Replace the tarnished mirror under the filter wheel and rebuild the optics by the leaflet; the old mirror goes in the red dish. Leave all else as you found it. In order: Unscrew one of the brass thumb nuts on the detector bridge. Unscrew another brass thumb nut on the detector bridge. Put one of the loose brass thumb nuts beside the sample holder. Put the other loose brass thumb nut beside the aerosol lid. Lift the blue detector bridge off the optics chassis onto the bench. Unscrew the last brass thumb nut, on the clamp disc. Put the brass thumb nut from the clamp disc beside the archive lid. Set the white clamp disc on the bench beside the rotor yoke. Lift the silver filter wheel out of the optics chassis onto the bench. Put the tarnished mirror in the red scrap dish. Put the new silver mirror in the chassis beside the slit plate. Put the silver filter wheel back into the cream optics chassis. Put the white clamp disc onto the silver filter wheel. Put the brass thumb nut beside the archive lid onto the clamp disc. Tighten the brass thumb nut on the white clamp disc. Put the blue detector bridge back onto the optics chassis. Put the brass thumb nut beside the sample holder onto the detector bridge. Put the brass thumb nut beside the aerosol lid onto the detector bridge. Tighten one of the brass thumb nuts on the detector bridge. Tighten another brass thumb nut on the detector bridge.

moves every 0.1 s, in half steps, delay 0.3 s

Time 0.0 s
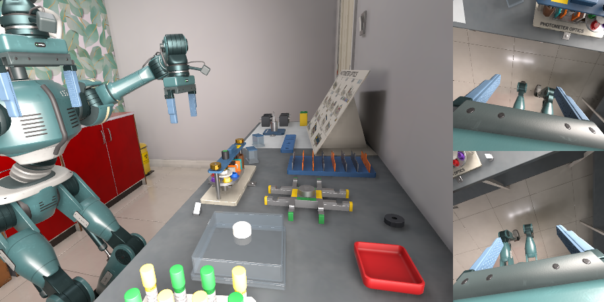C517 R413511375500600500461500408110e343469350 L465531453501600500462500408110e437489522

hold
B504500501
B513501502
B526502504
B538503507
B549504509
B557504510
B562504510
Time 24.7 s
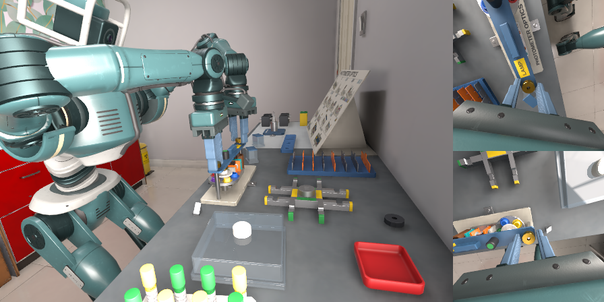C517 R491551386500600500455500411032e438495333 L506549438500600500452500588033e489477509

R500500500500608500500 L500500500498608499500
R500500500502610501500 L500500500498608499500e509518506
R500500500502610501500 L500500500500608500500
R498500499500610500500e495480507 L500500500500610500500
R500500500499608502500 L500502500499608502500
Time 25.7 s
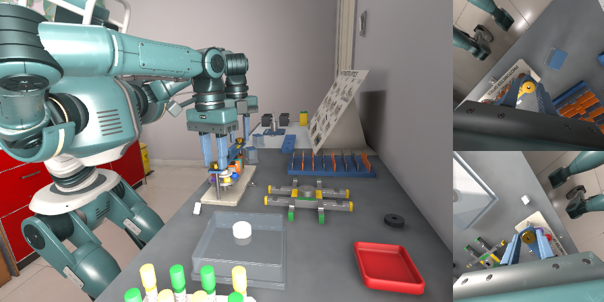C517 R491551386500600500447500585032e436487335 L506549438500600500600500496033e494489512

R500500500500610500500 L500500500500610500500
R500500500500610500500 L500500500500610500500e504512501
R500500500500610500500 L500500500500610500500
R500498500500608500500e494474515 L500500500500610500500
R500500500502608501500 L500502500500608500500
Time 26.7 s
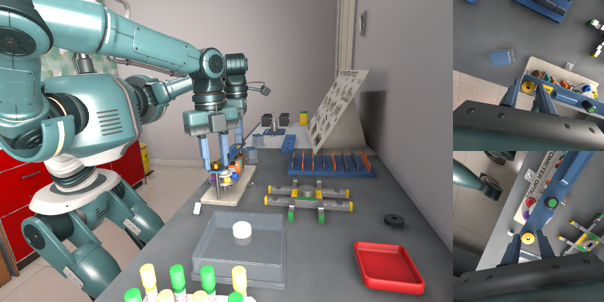C517 R491551386500600500599500513032e433475341 L507549438500600500454500411033e497498512

R500500500500564500500 L500500500500564500500
R500500500500524500500 L500500500500524500500
hold
L500500500
hold
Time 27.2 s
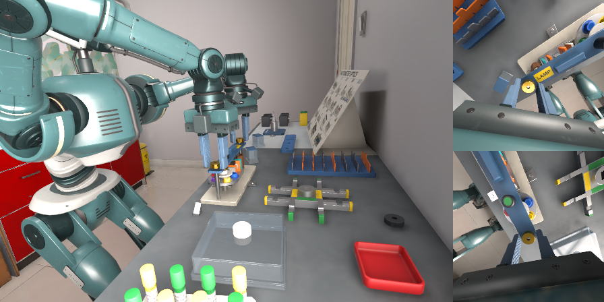C517 R491551386500600500584500446032e433469346 L506549438500600500408500461033e498500512

hold
R500500500500500500468 L500500500500500500467
hold
hold
hold
hold
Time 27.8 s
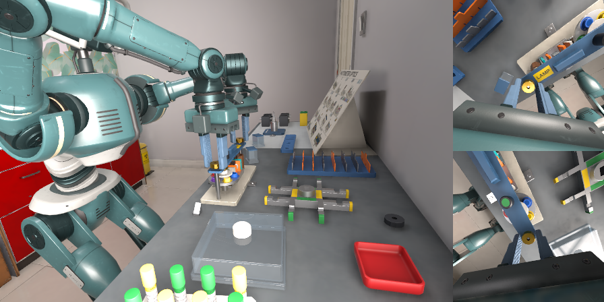C517 R491551386500600500584500446024e433469346 L506549438500600500408500461024e498500512

hold
R500500500500476500500 L500500500500476500500
R500500500500432500500 L500500500500434500500e497488501
R500500500500402500500 L500500500500402500500
R500500500500392500500 L500500500500392500500
R500500500500390500500 L500500500500390500500e496484499
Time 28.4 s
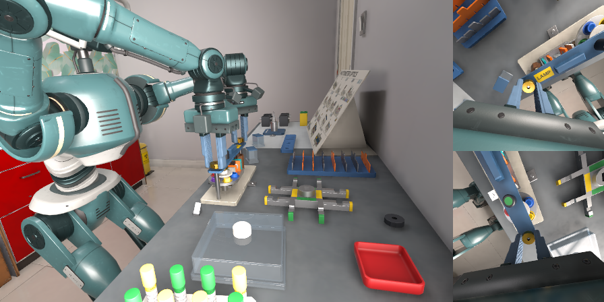C517 R490551386500600500594500466024e433471344 L506549438500600500419500442024e497499513

R500500500501392498500 L500500500500392500500
R500500500501392498500 L500500500500392500500
R500500500500390500500e503522488 L500500500502390501500e494482498
R500500500500392500500 L500500500502390501500
R502500501500392500500 L500500500502392501500
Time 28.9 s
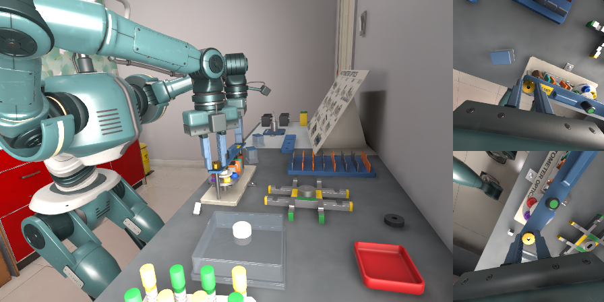C517 R490551386500600500573500569024e434479339 L506549438500600500515500401024e497496513

R502498501500390500500 L500500500502392501500
R502498501501390498500e502516490 L500500500502392501500e494480498
R502498501501392498500 L500500500500392500500
R502498501500392500500 L500500500502390501500
R502498501500392500500 L500500500502390501500
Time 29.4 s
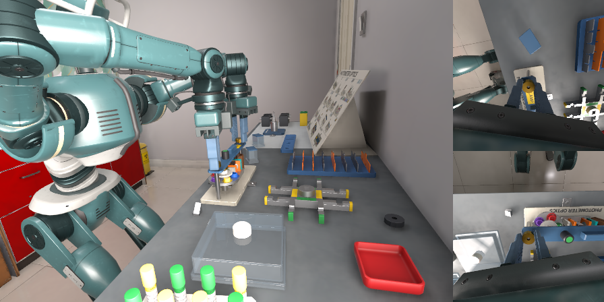C517 R490551386500600500491500600024e435484336 L506549438500600500587500450024e495491512

R502498501501390498500e502516494 L500500500500392500500e493478497
R502498501501390498500 L500500500500390500500
R502498501500390500500 L498500499500390500500
R502498501500390500500 L498500499500390500500
R502498501503390499500e501512496 L498500499502392501500e490474492
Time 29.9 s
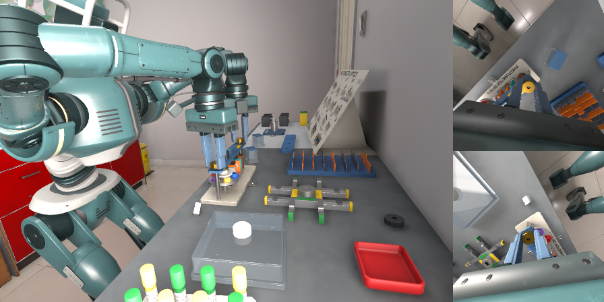C517 R490551386500600500411500546024e436489334 L507549438500600500588500547024e493486512

R502498501503390499500 L498500499502392501500
R501498503501392498500 L498500499502390501500
R501498503500392500500 L498500499502390501500
R499498502500390500500e503512499 L498500499502392501500e486472488
R500498500501390498500 L498500499502392501500
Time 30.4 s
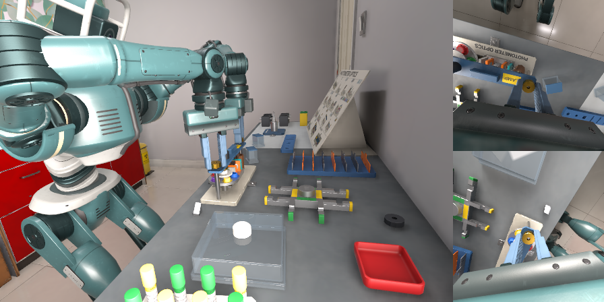C517 R490551386500600500413500450024e437494333 L507549438500600500508500600024e491481510

R500498500501390498500 L498500499502390501500
R500498500500390500500e503510499 L498500499502390501500
R500498500501390498500 L498500499502390501500
R500498500501414498510 L498500499502414501510
R500498500500458500509 L498500499502458501509
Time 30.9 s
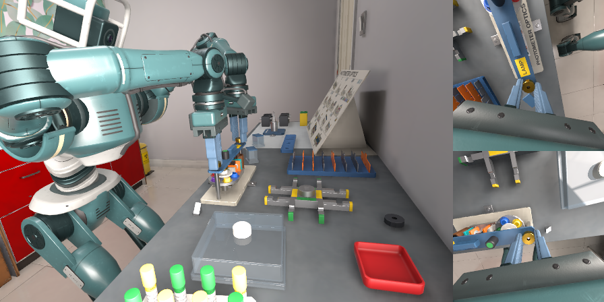C517 R490551386500600500495500400024e438497332 L507549438500600499420501561024e487474508

R500498500500488500500
hold
hold
hold
R500500500500524500500 L500500500500524500500
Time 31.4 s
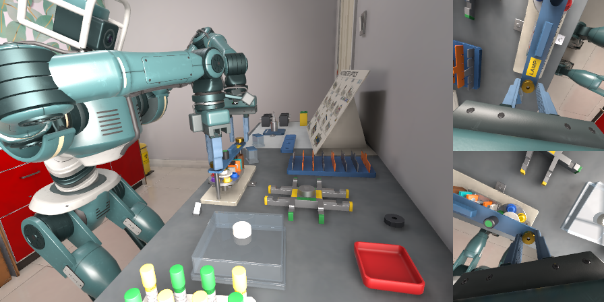C517 R491550386500600500534500406033e438499332 L506549438500600500403500526033e485471506

R500500500500568500500e497488501 L500500500500566500500
R500502500500598500500 L502500501499598502500
R500502500502606501500 L502500501497606501500
R500500500502610501500 L502500501498610499500
R500498500499612502500e496482505 L500500500500610500500e510518506
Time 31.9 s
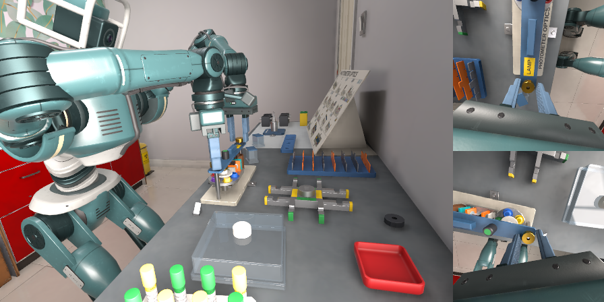C517 R491550386501600500494500400033e438497332 L506549438500600500422500562033e488474507

R500500500499608502500 L498500499500608500500
R500500500500610500500 L500500500500610500500
R499500502500610500500e495484502 L500500500498610499500
R499500502500610500500 L500500500498608499500
R500500500500608500500 L500500500500608500500
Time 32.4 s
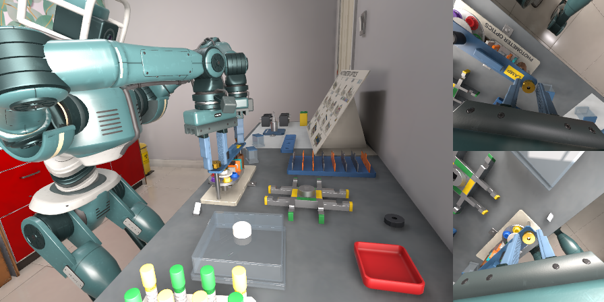C517 R491550386500600500412500452033e437494333 L506549438500600500510500599033e491481510

R500500500502610501500e496482505 L500500500500610500500
R500500500500608500500 L500500500499608502500
R500500500500610500500 L500500500500610500500e506514502
R500500500500610500500 L500502500500610500500
R500500500500610500500 L500500500500610500500
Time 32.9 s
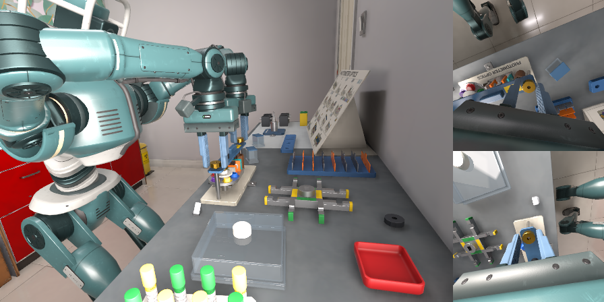C517 R491550386500600500412500548033e436489334 L506549438500600500589500545033e494487512

R500500500500610500500e494478509 L500500500499610502500
R500500500500610500500 L500500500499610502500
R500500500500608500500 L500500500498608499500e504512501
R500500500500610500500 L500500500498610499500
R500500500500610500500 L500500500500610500500
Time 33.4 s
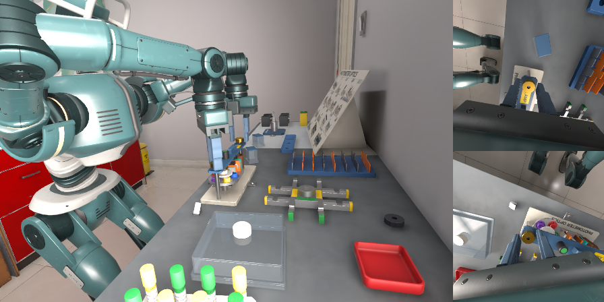C517 R491550386500600500504500600033e435484336 L506549438500600500580500440033e495492512

R500500500500608500500e495476513 L500500500500610500500
R500500500502608501500 L500500500500608500500
R500500500502610501500 L500500500500608500500e504512501
R500500500499610502500 L500502500500610500500
R500500500499610502500 L500500500499610502500
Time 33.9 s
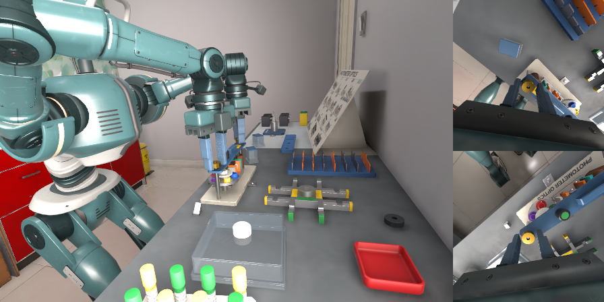C517 R491550386500600500581500559033e434478339 L506549438500600500503500400033e497496512

R500500500500608500500 L500500500499608502500e503510499
R498500499500608500500 L500500500500608500500
R500500500500584500500e494474521 L500500500500586500500
R500500500500542500500 L500500500500542500500
hold
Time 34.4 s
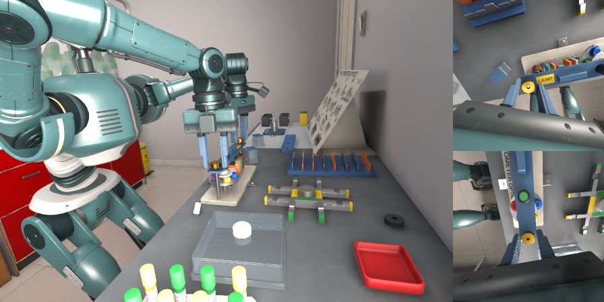C517 R490550386500600500593500463033e433472344 L506549438500600500417500444033e497499512

L500500500
hold
R500500500500500500467 L500500500500500500467
L500500500
hold
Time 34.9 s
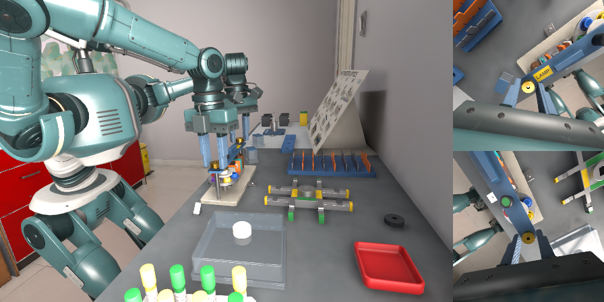C517 R490550386500600500585500447032e432470345 L506549438500600500408500460033e498500512

hold
hold
hold
hold
hold
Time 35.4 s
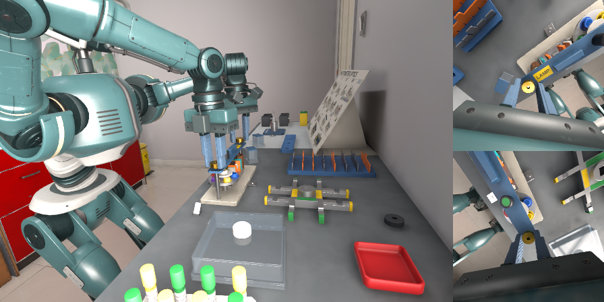C517 R490550386500600500585500447023e432470345 L506549438500600500408500461029e498500512

hold
hold
R500500500500476500500 L500500500500476500500
R500500500500436500500 L500500500500436500500
R500498500500408500500 L500498500500406500500e497488503
R500498500500396500500 L500498500500394500500
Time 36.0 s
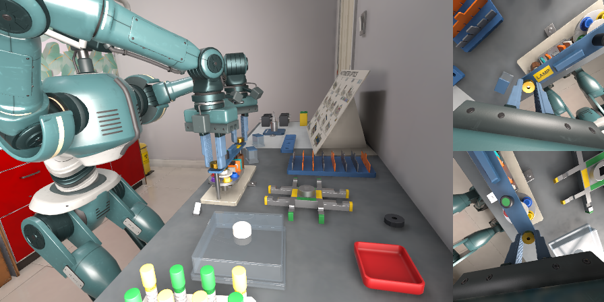C517 R490550386500600500588500452023e432470345 L507549438500600500411500455024e498500512

R500496500500394500500 L500498500500392500500
R500496500500396500500 L500496500500394500500e494478498
R500496500501396498500 L500496500502394501500
R500494500501396498500e503516488 L500496500503394499500
R500494500500396500500 L500494500503392499500
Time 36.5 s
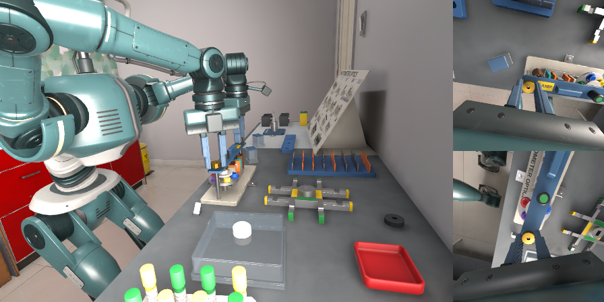C517 R490550386500600500587500549023e434477340 L507549438500600500492500400024e497496513

R500494500501396498500 L500494500501392498500
R500492500501394498500 L498494499500392500500
R500492500501394498500 L498494499502394501500e493478497
R500492500501396498500e500512494 L498494499503394499500
R500492500501396498500 L498494499503394499500
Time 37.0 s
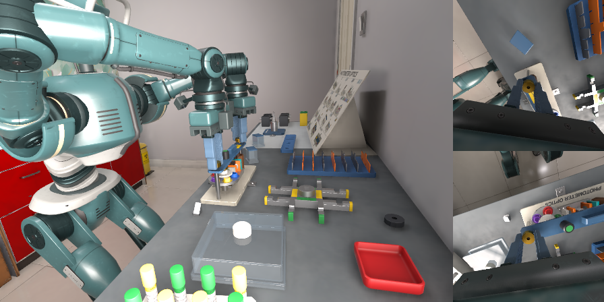C517 R490550386499600500519500598023e435483337 L507549438500600500573500431024e496493513

R500492500501396498500 L498494499500394500500
R500492500501396498500 L498494499500394500500
R500492500501394498500 L498494499500392500500
R500492500501396498500e501510496 L498494499500394500500e491476496
R500492500501396498500e500508496 L498494499500394500500
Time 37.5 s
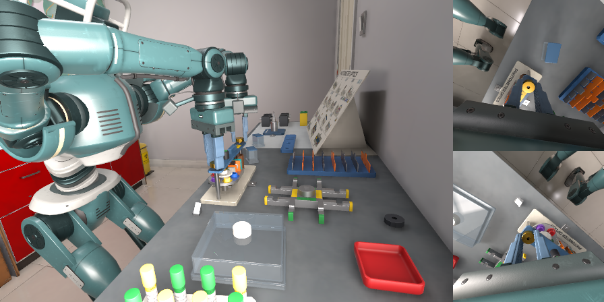C517 R490550386499600500431500572023e436488335 L506549438500600500598500522024e494488512

R500492500501396498500e501512496 L498494499500394500500
R500492500501394498500e503514497 L500498500502392501500
R500502500500394500500e503514497 L500502500502392501500
R500504500499396502500 L500502500502394501500
R500502500500396500500 L500500500500394500500
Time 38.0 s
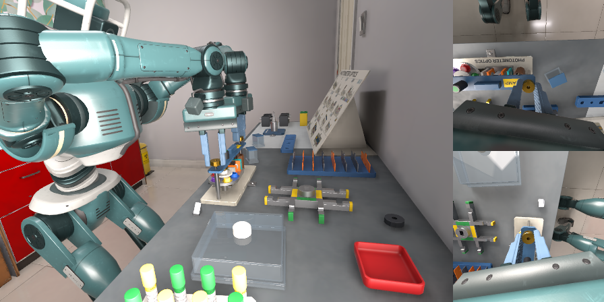C517 R491549386501600500401501485023e437492333 L506548438500600500536500593024e491482511

R500500500500420500500 L500500500500418500500
R500502500500458500500 L500500500500458500500
hold
R500500500
hold
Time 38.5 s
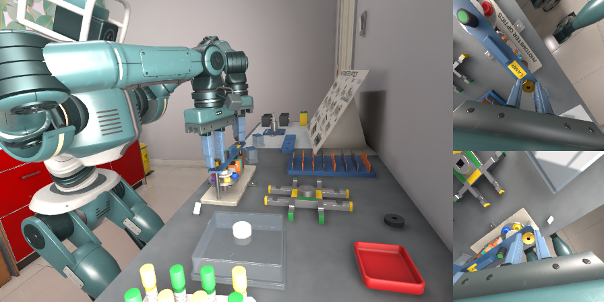C517 R491550386500600500438500421023e438495333 L506548438500600499462500592024e489478509

hold
R500484500 L500486500
R497470497 L499472502500502500500
R487466478500504500500 L495466513500516500500
R476472452500508500500 L489472528500536500500e488492530
R463486427500512500500e439500454 L483494547500560500500
